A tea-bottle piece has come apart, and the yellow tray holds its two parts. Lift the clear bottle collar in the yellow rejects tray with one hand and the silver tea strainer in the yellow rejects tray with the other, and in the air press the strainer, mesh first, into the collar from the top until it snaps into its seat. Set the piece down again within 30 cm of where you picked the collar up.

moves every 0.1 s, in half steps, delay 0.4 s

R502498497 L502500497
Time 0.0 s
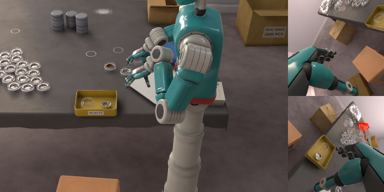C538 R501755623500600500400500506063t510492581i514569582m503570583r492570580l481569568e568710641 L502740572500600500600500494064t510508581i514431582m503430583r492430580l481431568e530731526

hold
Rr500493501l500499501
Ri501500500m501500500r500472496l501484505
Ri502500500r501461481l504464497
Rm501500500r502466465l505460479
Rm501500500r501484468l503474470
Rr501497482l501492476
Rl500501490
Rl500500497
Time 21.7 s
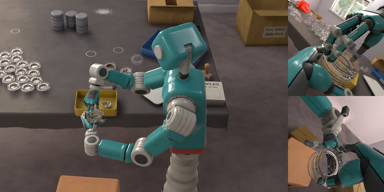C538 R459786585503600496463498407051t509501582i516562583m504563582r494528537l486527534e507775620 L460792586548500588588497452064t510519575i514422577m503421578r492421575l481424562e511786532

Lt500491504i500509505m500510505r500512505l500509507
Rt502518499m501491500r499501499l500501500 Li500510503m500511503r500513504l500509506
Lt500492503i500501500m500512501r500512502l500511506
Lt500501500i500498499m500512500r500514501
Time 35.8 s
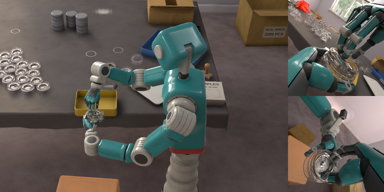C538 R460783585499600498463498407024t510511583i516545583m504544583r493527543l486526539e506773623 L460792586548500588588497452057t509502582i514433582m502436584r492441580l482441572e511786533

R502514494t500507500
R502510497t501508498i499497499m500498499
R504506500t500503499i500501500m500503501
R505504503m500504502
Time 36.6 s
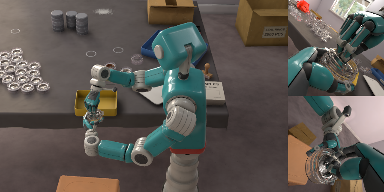C538 R459787585499600498463498407000t510526581i515536582m504533581r493527543l486526539e507774623 L460792586548500588588497452057t508502582i513433582m502436584r492441580l482441572e511786532

R502498504
R504496500m500499500
R504492498499500502500
R502486497484500506500
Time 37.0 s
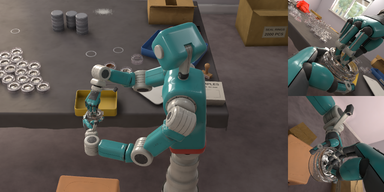C538 R460787586499600498463498407004t510524582i516538583m504539583r493527543l486526539e508774624 L460792586548500588588497452057t509502582i514433582m502436584r492441580l482441572e511786533

R500484496470500510500
R498486499477500507500
R496488500491500504500
hold
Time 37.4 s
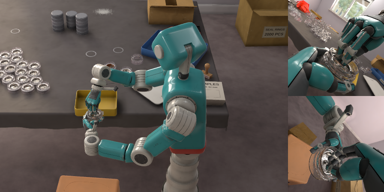C538 R460787586499600498463498407003t510524582i516538583m504538583r493527543l486526539e508774624 L460792586548500588588497452057t509502582i514433582m502436584r492441580l482441572e511786533

hold
hold
R505510496501500498500
R504522493500500496500
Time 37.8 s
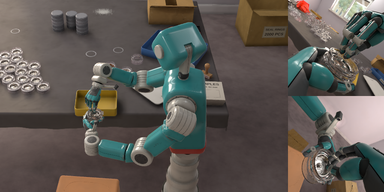C538 R459784586494598483464482409003t510524582i516538583m504538583r493527543l486526539e510775625 L460792586548500588588497452057t509502582i514433582m502436584r492441580l482441572e511786533

R504526493500500496500
R505524496
R507514500
R509504501
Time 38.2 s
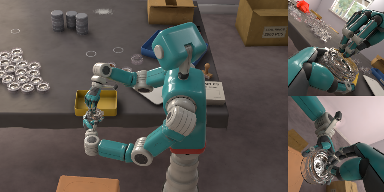C538 R459785586494598483464482409003t510524582i516538583m504538583r493527543l486526539e510776624 L460792586548500588588497452057t509502582i514433582m502436584r492441580l482441572e511786533

R504502498
R498502496t500499501
R496506495m500502500
R499512494t500499501
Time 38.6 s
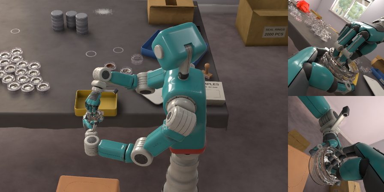C538 R459789585496598483463483409003t510524582i516538583m504537582r493527543l486526539e512777624 L460792586548500588588497452057t509502582i513433582m502436584r492441580l482441572e511786532

R500514496m500503501
R500516496m500504502
R500514496 Lt510461494m502520497
Rm500505503
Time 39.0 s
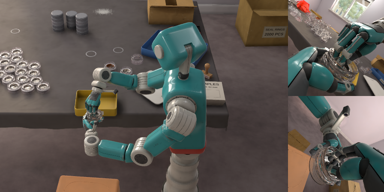C538 R459790585496598483463483409002t510524582i516538583m504536582r493527543l486526539e511777624 L460792586548500588588497452057t508501582i513433582m502436584r492441580l482441572e510786532

Lt513462495
Rm500505503 Lt508459493i501524502m502516497
Rm500505503
R502514497m500506502
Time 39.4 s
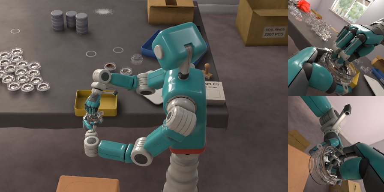C538 R459791585496598483464483409002t511525582i516538583m504535581r493527543l486526539e512778623 L460793586548500588588496452057t503501581i512432582m501436584r492441580l482441572e510786532

R502516497t499498500m500506502
hold
hold
R502512497m500507503
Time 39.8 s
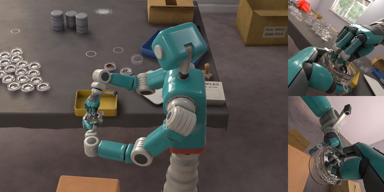C538 R459791585496598483464483409002t510525582i516538583m504536582r493527543l486526539e512778623 L460793586548500588588496452057t502500581i512432582m501435583r492441580l482441572e510786532

hold
R502510497
R503494499m500508503
R504478500
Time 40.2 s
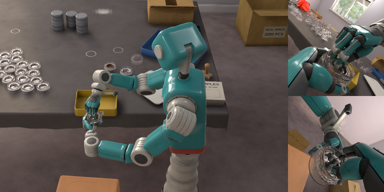C538 R459792585496598483464482409002t510525582i516538583m504536582r493527543l486526539e512778623 L460793586548500588588496452057t499500581i512432582m501435583r492441580l482441572e510786532

R504470500501500498500t499497500m500508503 Lt508460493
R504468500t499499500m500507503
R500472500507500497500t500501500 Lt502459493i499523502m501516498
R496480500515500495500m500497499
R498488499m500494497
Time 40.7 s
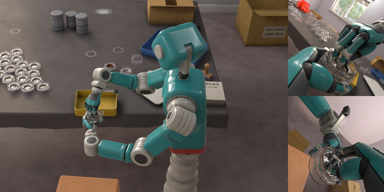C538 R459789585496598483463483409005t510523582i516538583m504539583r493527543l486526539e511777624 L460792586548499588588497452057t505501582i514432582m502435583r492441580l482441572e510786532

hold
R503498499
Rm500499500
Rt500494500i500506500m500505500
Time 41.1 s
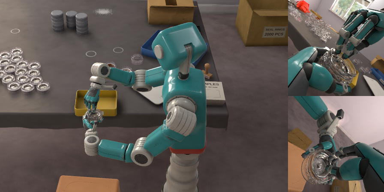C538 R458784586499599489463490408006t509524582i516538583m504542585r493527543l486526539e508774624 L460792586548500588588497452057t502500581i515432582m502435583r492441580l482441572e511786533

Rt500483500i500517500m500517500
Rt500472500i501527500m500528500
Rt500474499i500524500m500526500
Lt506460493i497524502m502518498
Ri499506499
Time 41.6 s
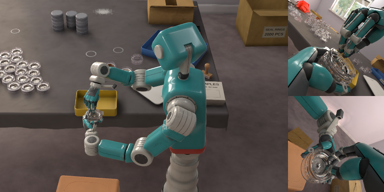C538 R458784586499599489463490408006t509523582i516539583m504539583r493527543l486526539e508773624 L460792586548500588588497452057t501500581i515432582m502434583r492441580l482441572e511786533

hold
hold
hold
R509502496506500509500t500503501m500499500
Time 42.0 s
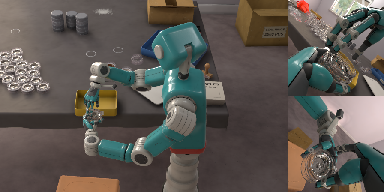C538 R458784586499599489463490408063t509495582i516568583m504568583r493527543l486526539e508773624 L460792586548500588588497452057t501500581i515432582m502434583r492441580l482441572e511786533

R512508496509500515500t500502501i500499501m500498500e513516499
R509516496508500514500
R505522496505500508500
R504516498
hold
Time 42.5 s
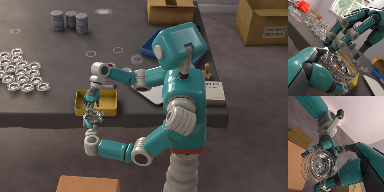C538 R459784586496600491463491407063t509493581i516569582m504570583r493527543l486526539e508774624 L460792586548500588588497452057t501500581i515432582m503435583r492441580l482441572e511786533

hold
hold
Rt500505500i500494500m500496500
hold
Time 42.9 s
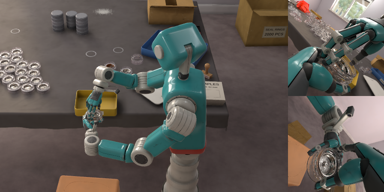C538 R460788586490599495464492407063t510494582i516568583m504568583r493527543l486526539e511777624 L460792586548500588588497452057t501500581i515432582m503435583r492441580l482441572e511786532

Rt500505500m500496500
Rt500504500i500501500m500495500
Rt500501500 Lt507460493i497524502
Rt500501500i500499500m500501500
Rt500510501i500494501m500496500
Rt501519500i500490501m500492500r500500498l500500499
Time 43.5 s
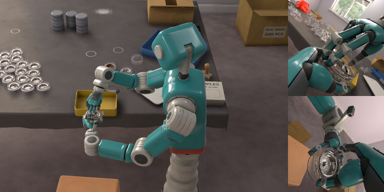C538 R460788586490599495464492407055t510499582i516563583m504564583r493527543l486526539e511777624 L460792586548500588588497452057t501500581i515432582m503435583r492441580l482441572e511786532

Rt501525498i499487500m500488499l501500498
hold
Rr500500498
Rl500500498
Rr500500498
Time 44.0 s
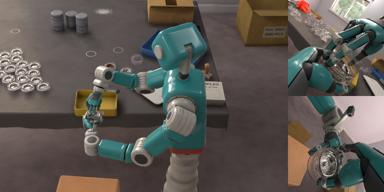C538 R460788586490599495464492407052t510501582i516562583m504563583r493527542l486526539e511777624 L460792586548500588588497452057t502500581i514432582m503435583r492441580l482441572e511786532

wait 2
Rr500500498l500500499 Lt502479500i498512502m501509500
Lt499500500i500500501m500501500l500499500
Lt500502500i500498500m500498500r500498500l500498499
Lt500503500i500498499m500496500r500495500l500496498
Lt501506499i500493496m501489496r500487498l500489495
Lt504512495i500492494m500490495r500484496l499484491
Lt507511495i499493494m500493496
Lt507507496i500495494r500493497
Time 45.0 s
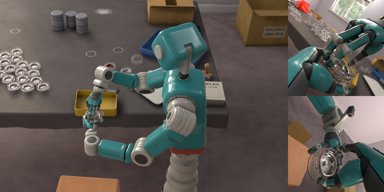C538 R460788586490599495464492407051t510501582i516562583m504562583r494526538l486526535e511777624 L460792586548500588588497452064t502504581i514427581m502434583r492440580l482441572e511786532

Lt504501500i500501500
Lt503498501i500503502
Lt501498501
Lt500499500
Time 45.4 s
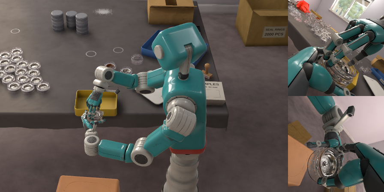C538 R460788586490599495464492407051t510501582i516562583m504563583r494526538l486526535e511777624 L460792586548500588588497452064t506515577i514421577m502423579r492425577l481427565e511786532

hold
hold
R501488498
R501470498
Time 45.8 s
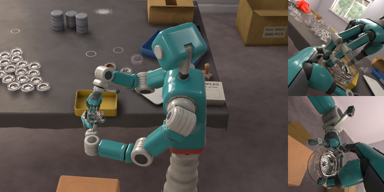C538 R460788586490599495464492407051t509501582i516562583m504563583r494526538l486526535e511777624 L460792586548500588588497452064t511516577i514422577m502423578r492422576l481425563e511786532

R504454509500502500500
R506442532500504500500
R506452561499508497500
R506480587500510496500
R507508601500512496500
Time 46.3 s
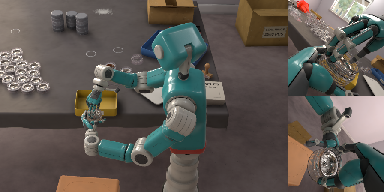C538 R459785586490599495464492407051t509501582i516562583m504563583r494526538l486526535e510776624 L460792586548500588588497452064t510515577i514423578m502423578r492422576l481425563e511786532

R507526601500514496500
R507540597500516496500 L500498493e490496489
R508552592500514496500t503523498r500501500l500501499 L496498481e485492479
R507558590502514494500 L489498472e482490479
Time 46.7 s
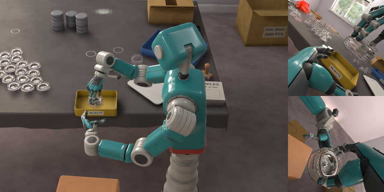C538 R460777598492600495459492409051t509501582i516562583m504563583r494526538l486526535e510771631 L460792586548500588588497452064t510515577i514423578m502423578r492422576l481425563e511786532

R508562585503514495500 L487496468e481488485
R506572573502510497500 L489498469
R505586553501506498500 L489498472
R504590531501504498500t500523498r500501499 L492498479
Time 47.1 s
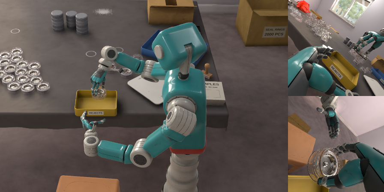C538 R461785620494600495449493414051t510501582i516562583m504563583r494527538l486527535e519771638 L460792585548500588588497452064t510515577i514423578m502423578r492422576l481425563e510786530

R503578514
R504558505 L502496494
R503538502
R503520499
